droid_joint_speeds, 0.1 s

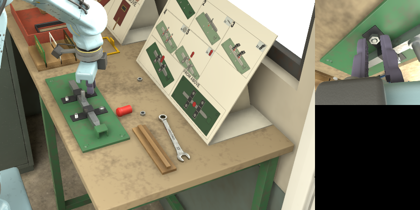R joints -47 21 -13 112 -9 55 47, 418 267 954, 1 0 -100, -51 -86 -1, 17. Torso joints 459. Camera 111 -741 1667, 36 72 -60, 90 -43 2

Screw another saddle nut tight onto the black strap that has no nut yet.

[0.34, -0.03, 0.49, 0.03, -0.27, -0.04, -1.80, 0.76, 0.000]
